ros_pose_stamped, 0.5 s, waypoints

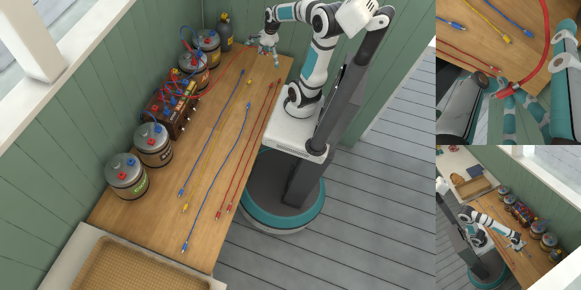R 322 -281 269, 11 -11 -99, -36 -93 6, 13, tips 0 -14 145, 97 -32 142, 7 13 145, -7 13 146, -112 -36 129. Base. Camera 66 958 1395, 20 -47 -86, -92 -38 0
pose: {position: {x: 0.3217, y: -0.2806, z: 0.2688}, orientation: {x: 0.981, y: -0.180, z: 0.065, w: 0.043}}
gripper: {position: 0.0128}
thumb: {thumb_x: 0.0000, thumb_y: -0.0139, thumb_z: 0.1451}
index: {index_x: 0.0966, index_y: -0.0318, index_z: 0.1421}
middle: {middle_x: 0.0073, middle_y: 0.0129, middle_z: 0.1448}
ring: {ring_x: -0.0065, ring_y: 0.0129, ring_z: 0.1458}
little: {little_x: -0.1119, little_y: -0.0363, little_z: 0.1293}
base: {forward: 0.0000, left: 0.0000, turn_left: 0.000}

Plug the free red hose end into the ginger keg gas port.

pose: {position: {x: 0.3030, y: -0.3228, z: 0.3387}, orientation: {x: 0.888, y: -0.443, z: 0.109, w: 0.053}}
gripper: {position: 0.0205}
thumb: {thumb_x: 0.0000, thumb_y: 0.0195, thumb_z: 0.1169}
index: {index_x: 0.0998, index_y: -0.0329, index_z: 0.1398}
middle: {middle_x: -0.0096, middle_y: -0.0135, middle_z: 0.1217}
ring: {ring_x: 0.0115, ring_y: -0.0151, ring_z: 0.1205}
little: {little_x: -0.1120, little_y: -0.0367, little_z: 0.1287}
base: {forward: 0.0000, left: -0.0006, turn_left: 0.000}
